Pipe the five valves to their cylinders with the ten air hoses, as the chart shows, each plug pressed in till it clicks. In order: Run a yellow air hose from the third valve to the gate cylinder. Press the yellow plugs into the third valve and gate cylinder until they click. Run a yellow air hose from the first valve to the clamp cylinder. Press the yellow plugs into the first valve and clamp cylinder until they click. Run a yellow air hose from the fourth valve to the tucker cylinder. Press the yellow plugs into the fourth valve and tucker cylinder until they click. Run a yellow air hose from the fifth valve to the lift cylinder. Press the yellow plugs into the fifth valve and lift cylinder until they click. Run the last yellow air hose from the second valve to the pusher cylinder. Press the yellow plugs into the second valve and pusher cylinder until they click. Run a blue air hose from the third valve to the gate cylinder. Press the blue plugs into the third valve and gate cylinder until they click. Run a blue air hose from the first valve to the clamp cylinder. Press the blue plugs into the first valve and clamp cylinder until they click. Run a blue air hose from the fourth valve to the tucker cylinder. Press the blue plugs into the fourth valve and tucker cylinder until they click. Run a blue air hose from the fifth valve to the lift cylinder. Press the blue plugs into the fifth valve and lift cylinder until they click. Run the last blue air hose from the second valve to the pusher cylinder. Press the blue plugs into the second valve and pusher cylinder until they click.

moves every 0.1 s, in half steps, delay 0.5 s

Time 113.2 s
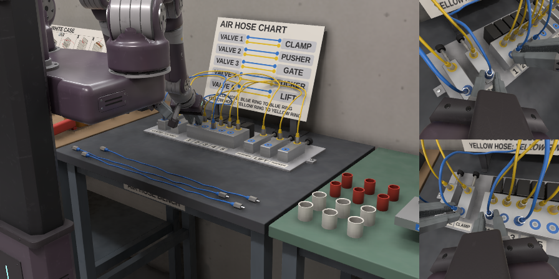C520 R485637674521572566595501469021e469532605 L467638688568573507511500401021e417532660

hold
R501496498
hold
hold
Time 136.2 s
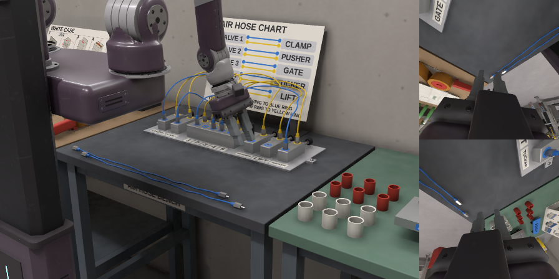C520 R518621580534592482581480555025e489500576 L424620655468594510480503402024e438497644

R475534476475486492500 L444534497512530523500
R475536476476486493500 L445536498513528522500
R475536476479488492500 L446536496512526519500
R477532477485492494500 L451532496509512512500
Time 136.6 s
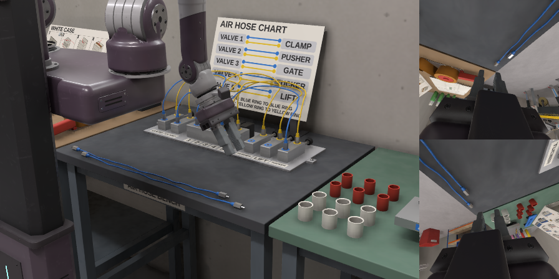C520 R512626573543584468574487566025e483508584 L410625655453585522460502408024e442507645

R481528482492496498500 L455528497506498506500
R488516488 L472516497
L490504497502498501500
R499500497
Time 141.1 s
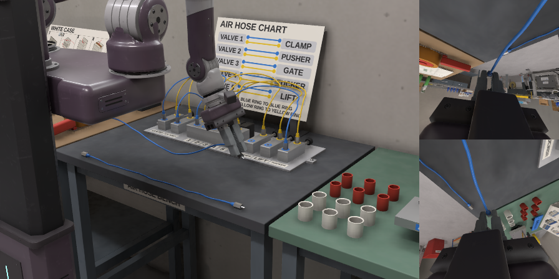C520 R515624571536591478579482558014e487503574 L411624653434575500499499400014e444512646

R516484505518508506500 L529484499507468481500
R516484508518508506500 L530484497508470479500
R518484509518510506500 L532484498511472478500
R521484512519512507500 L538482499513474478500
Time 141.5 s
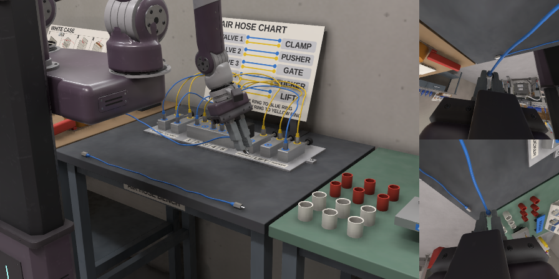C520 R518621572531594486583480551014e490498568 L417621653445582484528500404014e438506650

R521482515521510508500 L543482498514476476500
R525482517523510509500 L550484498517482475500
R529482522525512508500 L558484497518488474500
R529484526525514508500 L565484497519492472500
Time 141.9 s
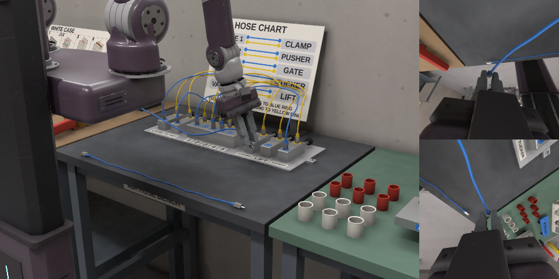C520 R522618574527596495587478544014e492496563 L423618653459589479547500411014e434500650

R528486531525514508500 L568484499522494471500
R529488534527514509500 L570486500523496469500
R527488533527514509500 L570488500523500469500
R527486533527514509500 L571488498525502470500
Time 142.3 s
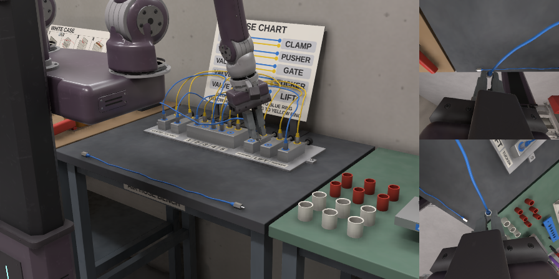C520 R527615578521598508592478533014e496493559 L432615653479596484561501421014e432493646

R529484534527514509500 L571486498525504470500
R527486533527514509500 L574484497523506469500
R526488534527514509500 L575486499523506469500
R524488538527512509500 L575490496523508469500
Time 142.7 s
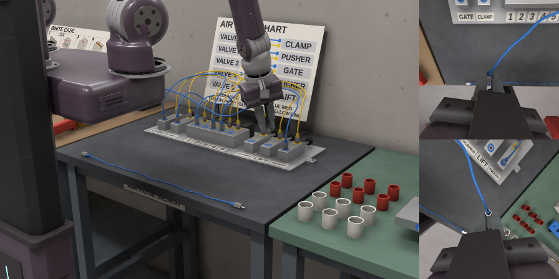C520 R533612585515596525596480519014e501492557 L447612653499600500565500424014e434488639

R513490545527512509500 L579492493521510468500
R495496560525514508500 L590498486520514470500
R474504575523512509500 L599504478518516474500
R457512588523510509500 L604512474516518473500
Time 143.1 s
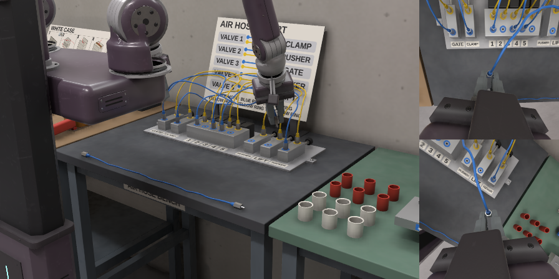C520 R540610592512590542599485505014e506494555 L463609654521596518564500423014e438487633

R450520591522510506500 L601522474514518473500
R470538582514508504500 L587540491509512482500
R493556570506502501500 L568556511505504491500
R507566551 L547562519
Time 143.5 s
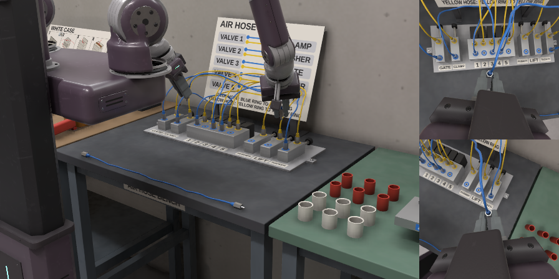C520 R543608603510581557599493492014e509498557 L481608653542586530558500419014e445491628

R511564532 L528560519
R505556515 L512550512
R498548503501502498500 L501540503
R496538500 L497530498
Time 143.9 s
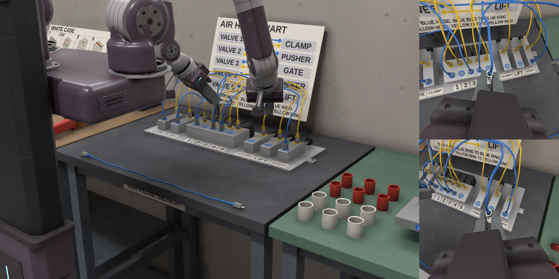C520 R535613621511574567599500484014e506507566 L503614649558574533550500413014e455504623

R496530500 L497522498
R497518501 L497512501
hold
hold
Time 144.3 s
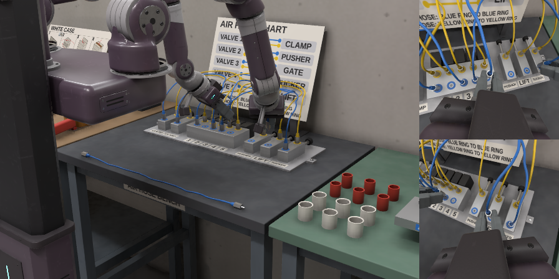C520 R538628630510573568599500485014e509522572 L511626654559573534550500413014e459518625

L498498499500498500500
hold
hold
R498504499501500503500 L498504499
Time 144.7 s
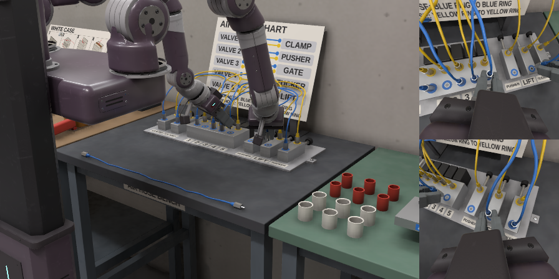C520 R538634630511573568599500484014e510528573 L511632654559573534550500413014e459523626

R499510497e503518495 L498510499499500497500e501508503
R499512497 L497512501
R497512498500500500500 L497512501
R496512500 L496512500
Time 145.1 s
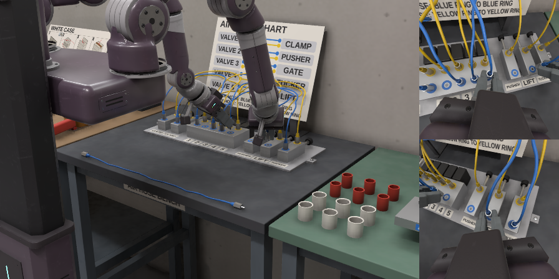C520 R538635630511573568599500484014e510528573 L511632654559573534550500414014e460523626

R497514498500500500500 L495516497
R497516498 L497516498
L497514498
R498506499 L497508498
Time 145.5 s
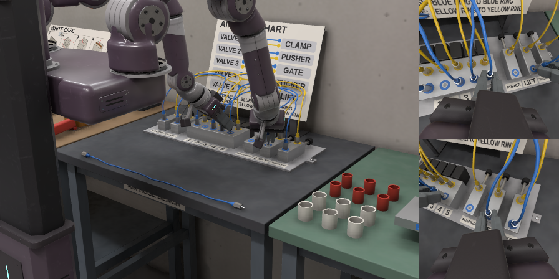C520 R538637630510573568599501484014e510531573 L511634654559573534550500414014e460525626

R498500499 L497500498
R498498499
hold
hold
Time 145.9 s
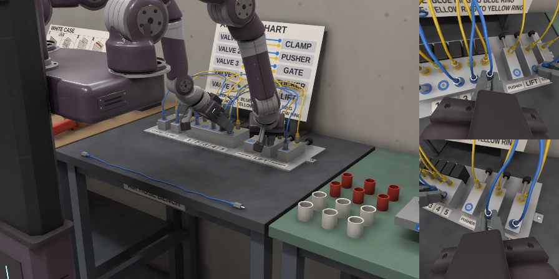C520 R538638630510571569599501484014e511533573 L511636654561571535550500414014e460528626

R498498499500500500510 L497500498500500500510
R498498499500500500507 L497500498500500500507
hold
hold
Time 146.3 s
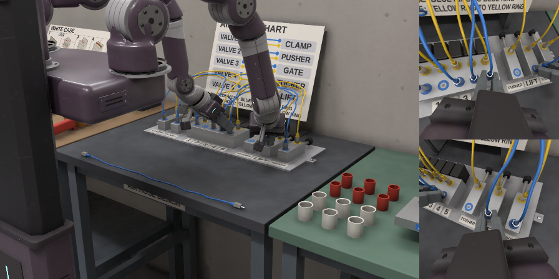C520 R538638630509573568599502485014e511533573 L511636654560572534550499414014e460527626

R497490505 L501490503
R499478513 L509476508499500502500
R501472517 L514470508
R500474516498500499500 L512474507
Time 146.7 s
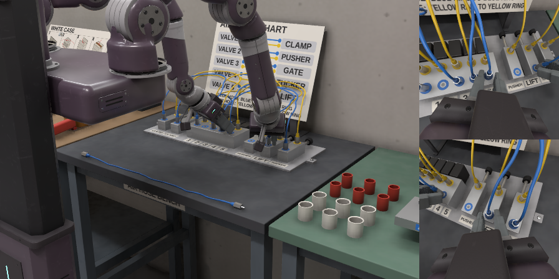C520 R538638630509572568599502485021e511533573 L511636654560572535550500414021e460528626

R498482511 L507484504
R499490506
hold
hold
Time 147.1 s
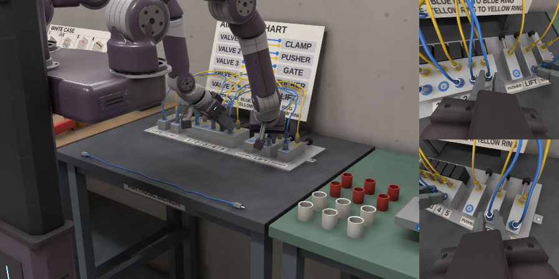C520 R538636632509572568599502484021e510530574 L513633655559573534550500414021e460524626

hold
R497498498
hold
L496498500
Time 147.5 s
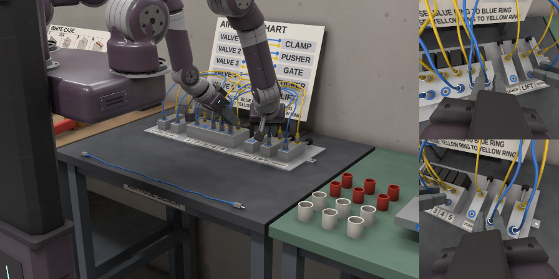C520 R539633634510573568599501484021e510528575 L514630656559573534550500414021e460523626

hold
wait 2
R498498499 L496498502
R501498498500500500480 L495498504500500500480
hold
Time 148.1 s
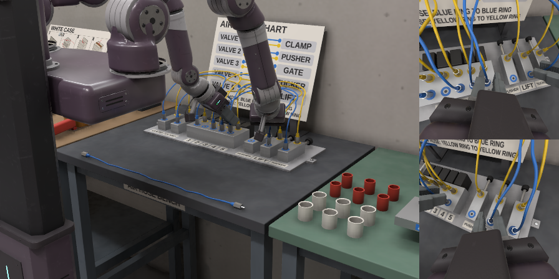C520 R539633633509573568599502484021e510528575 L514630656559573534550500414021e460523626

hold
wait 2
R496502500 L497500498
R491504499 L496504495
R492512498 L496512495
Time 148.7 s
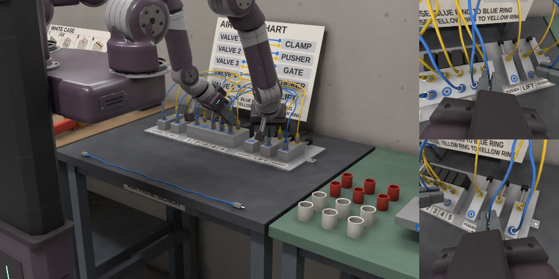C520 R539633633509573568599502485009e510528574 L514630656559573534550500414009e459523627

R492520498 L494520494
R493526496 L493524496
R493528496 L495526497
R496522500 L497524501
R497520498
R497512498 L497510501
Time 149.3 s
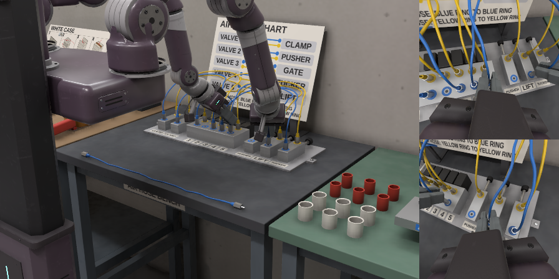C520 R539633633510572568599501484009e510528574 L514630656560572535551500414009e460523626

R497502498 L500502500
R496498500 L500496500
R496494500 L500494500
L500492500
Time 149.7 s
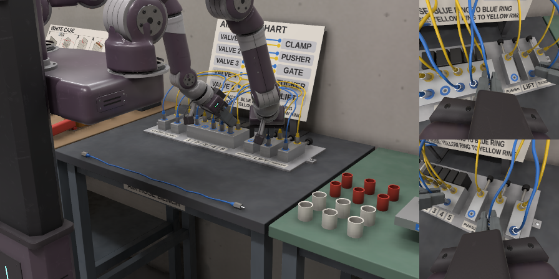C520 R538634633510571569599501485009e510530574 L514632655560572535550500414009e460525626

hold
hold
hold
hold
